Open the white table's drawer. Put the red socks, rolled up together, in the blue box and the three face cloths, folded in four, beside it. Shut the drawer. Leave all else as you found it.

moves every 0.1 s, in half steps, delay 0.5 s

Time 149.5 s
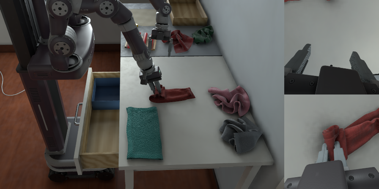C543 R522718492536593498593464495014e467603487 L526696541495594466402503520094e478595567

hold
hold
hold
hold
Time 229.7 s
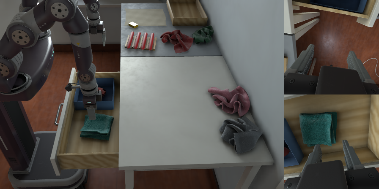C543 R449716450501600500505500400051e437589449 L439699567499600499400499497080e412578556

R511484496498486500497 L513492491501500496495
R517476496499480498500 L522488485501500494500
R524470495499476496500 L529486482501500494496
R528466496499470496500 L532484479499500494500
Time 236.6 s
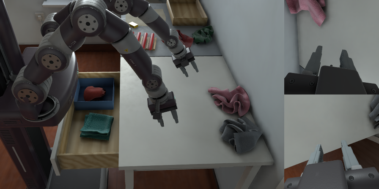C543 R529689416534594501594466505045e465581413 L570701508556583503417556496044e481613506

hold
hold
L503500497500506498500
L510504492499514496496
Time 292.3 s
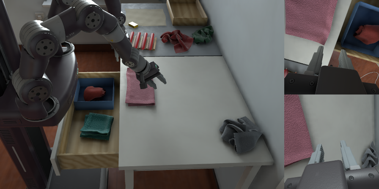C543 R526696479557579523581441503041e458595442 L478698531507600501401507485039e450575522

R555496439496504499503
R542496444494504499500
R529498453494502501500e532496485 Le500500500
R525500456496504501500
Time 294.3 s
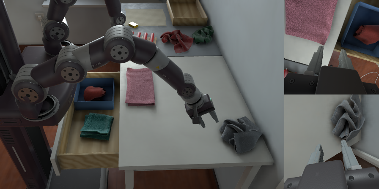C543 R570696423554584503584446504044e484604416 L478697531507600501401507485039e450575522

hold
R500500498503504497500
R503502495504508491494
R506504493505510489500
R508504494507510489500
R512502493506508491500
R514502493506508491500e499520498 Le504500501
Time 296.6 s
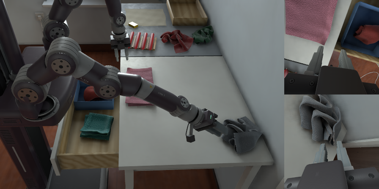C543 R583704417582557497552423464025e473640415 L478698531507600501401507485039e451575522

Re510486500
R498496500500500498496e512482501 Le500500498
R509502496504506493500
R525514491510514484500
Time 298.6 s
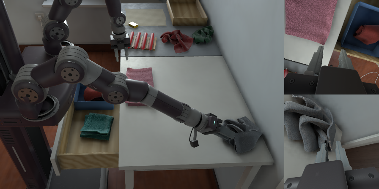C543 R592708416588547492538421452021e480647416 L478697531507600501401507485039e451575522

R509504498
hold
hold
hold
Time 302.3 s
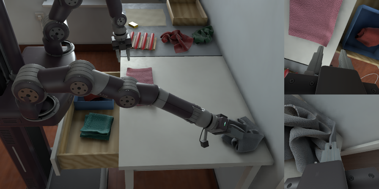C543 R602709417588546491535423447003e488652417 L481698529510599502402510482039e452575521

R495452505525516498500 L542496469500488484500
R495452505525516498500 L541494466496486483500
R493452504525516498500 L539494464496486483500
R490454506525516498500e499450506 L539494464496488483500
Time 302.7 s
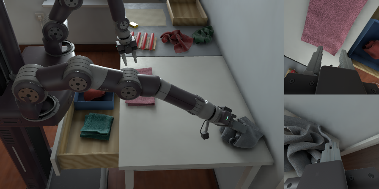C543 R603699418588546489527433431003e489644418 L490699524520598504406520473042e455577517

R488456506525516498500 L535496463496488483500
R488454506525516498500 L533496463496488483500
R486456505525514498500 L531496462496488483500
R486454507525514498500 L530494462494488482500
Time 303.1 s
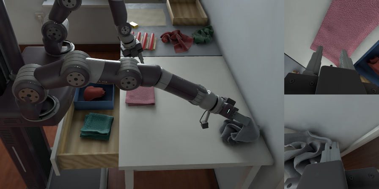C543 R603689419587547487516447416003e489634419 L500698518531595506413531463042e457578512

R482456506525516500500 L528492461492488484500
R480458506527516500500 L528492461492488484503
R480458508527516498500 L526492461492488484500
R477460509525516498500 L522492460492490484500
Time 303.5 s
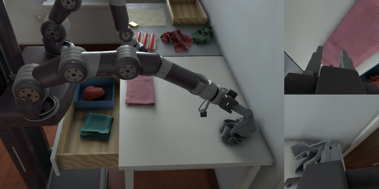C543 R601678421587548486503467406003e488621421 L509698508544590507422542453042e460581505

R475460509525516500500 L520492459492490484500
R475460509525516500500 L518492459490488483500
R476462507527514500500 L516490459490488483500
R473464508527514500500 L516490459490490483500
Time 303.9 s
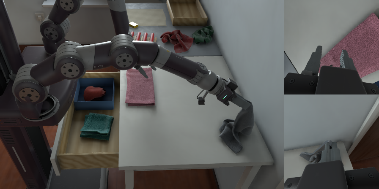C543 R598670422585550485493483402003e486614421 L514697501553585506432547444045e461582500

R471464508524516502500 L514490458488492483500
R469466509524516502500 L510490457488492483500
R469466511527516500500 L508488457487490485500
R469466511527516500500 L506488458487490485500
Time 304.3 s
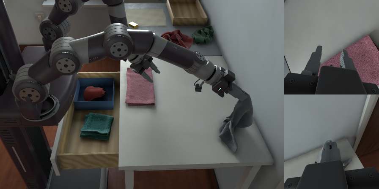C543 R594661424584553485481502402003e482606422 L519695492562578506443550435045e462584494

R467466511524514502500 L504488458485492484500
R464468512524514502500 L502488457485492484500
R462470512526516502500 L499488459485492484500
R462470512526516502500 L497488460485492484503
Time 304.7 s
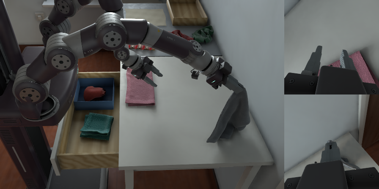C543 R588654426582556486469521407003e477597423 L522693482571570504454550427045e462586487

R462470512526514502500 L497486460485494484500
R462472514526514502500 L497486460483494484500
R460472513526514504500 L495486462483494486500
R459472515526516504500 L492486463483494486500
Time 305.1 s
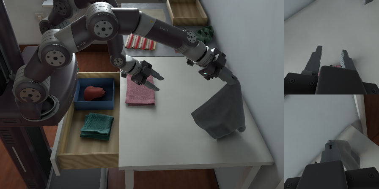C543 R581647428580559487459538417003e471590423 L523691473579562502466546418045e461588480

R458474515526516504500 L488486462483494486500
R456476514526514504500 L484486463481494485500
R456476514526514504500 L484486463481496485500
R456476514526514504500 L483486465483496486500
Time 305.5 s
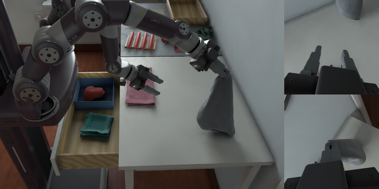C543 R573640431577563491449552431003e465583422 L523688464585552500475539411048e460591473

R455478516526514504500 L481486467480496487500
R455478516525514506500 L479484468480496487500
R453478518525514506500 L478484470481498485500
R451480517525514506500 L476484470481498485500
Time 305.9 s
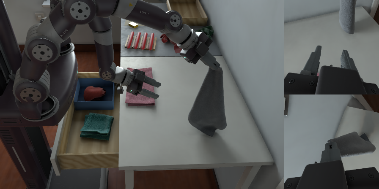C543 R563634434574567495440564451003e455575421 L520685454591541497484527405048e456594465

R453482516525514506500e481488495 L476486472480498487500e453522507
R460484513523512505500e471482493 L477486476482498490503
R466486513518508504500e477486495 L477488484486498490500
R475488511512506503500e482490496 L484492488491500494500
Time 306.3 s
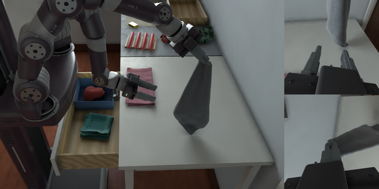C543 R555630437572569500434568469003e449571421 L516683448594533495489516402048e453596461

R486496505506504501500e492498498 L491498494495500497500
Re498500500
L498498501500500500500
hold
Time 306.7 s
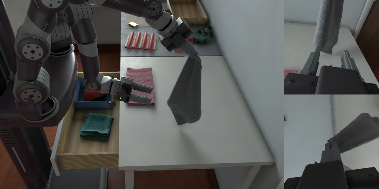C543 R546627439570572506429570488003e441567419 L511680442597523492491503400051e446600459

hold
hold
R498498501502500500500
hold
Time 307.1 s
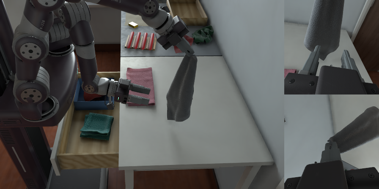C543 R544626440569572507428569492003e439566419 L510679441597521492491500400051e444601457

hold
hold
hold
L500498502
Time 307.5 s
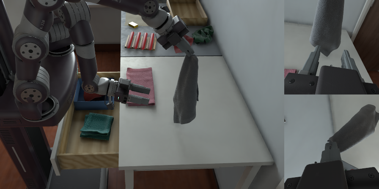C543 R543626440569572507428569492003e439566419 L510679441597521492491500400051e444600457

R497498503 L499498504
hold
hold
hold
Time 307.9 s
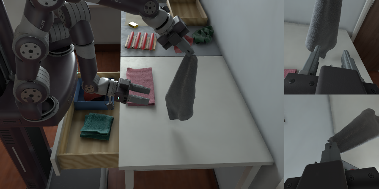C543 R544626440569572507428569492003e439566419 L510679441597521492491500400051e444600457

hold
hold
hold
hold
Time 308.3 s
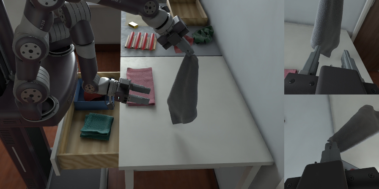C543 R543626440569572507428569492003e439566419 L510679441597521492491500400051e444600458

hold
hold
hold
hold
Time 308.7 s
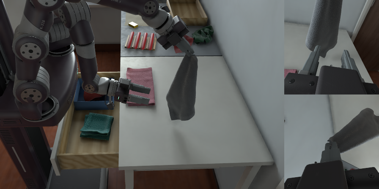C543 R543626440569572507428569492003e439566419 L510679441597521492491500400051e444600458

hold
hold
hold
hold
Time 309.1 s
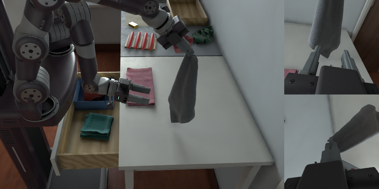C543 R543626440569572507428569492003e439566419 L510679441597521492491500400051e444600458

hold
hold
hold
hold
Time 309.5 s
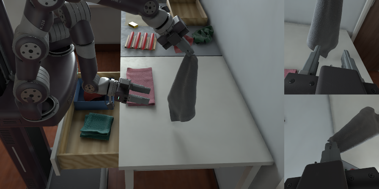C543 R543626440569572507428569492003e439566419 L510679441597521492491500400051e444600458

hold
hold
hold
hold
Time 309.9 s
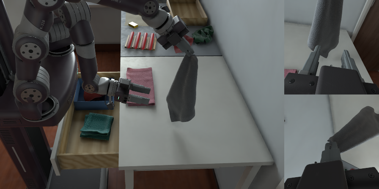C543 R543626440569572507428569492003e439566419 L510679441597521492491500400051e444600458

hold
hold
hold
hold
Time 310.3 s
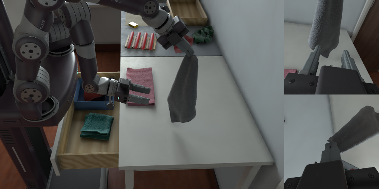C543 R543626440569572507428569492003e439566419 L510679441597521492491500400051e444600458

R498498501498500500500
R498498501492494498500
R498498501486486499500
R498496501478476497500
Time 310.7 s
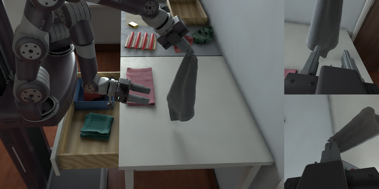C543 R543626440569572507428569492003e439566419 L510679441597521492491500400051e444600458

R498496501470466497500
R498498501462460497500
R498498501460458497500
R498498501460458495500
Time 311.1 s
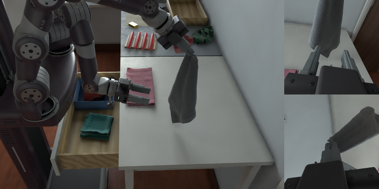C543 R543626440569572507429569487003e439566419 L510679441597521492491500400051e444600458

R498498501460458495500
R498498501460458497500
R498498501458458496500
R498498501458456496500
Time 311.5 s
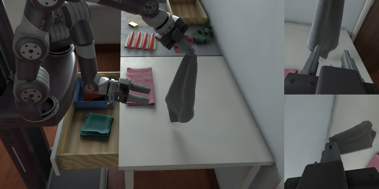C543 R544626440569572507438563453003e439566419 L510679441597521492491500400051e444600458

R498498501460456497500
R498498501460458497500
R498498501460458495500
R498498501458456494500
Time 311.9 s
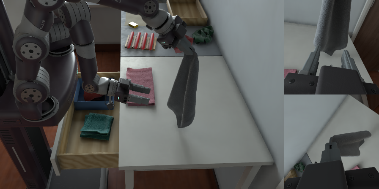C543 R544626440569572507464542416003e439566419 L510679441597521492491500400051e444600458

R498498501458458496500
R498498501462460497500
R498498501466464496500
R498498501474472498500
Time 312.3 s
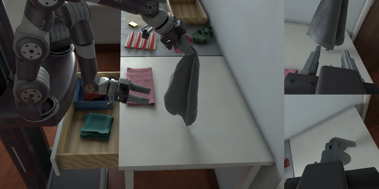C543 R544626441569572507492518402003e439566419 L510679441597521492491500400051e444600458

R498496501482480498500
R498496501490490498500
hold
hold
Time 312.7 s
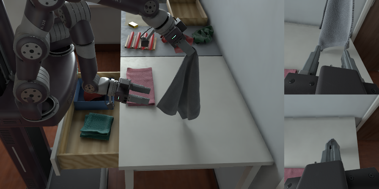C543 R544626440569572507523488403003e439566419 L510679441597521492491500400051e444600458

hold
hold
hold
hold
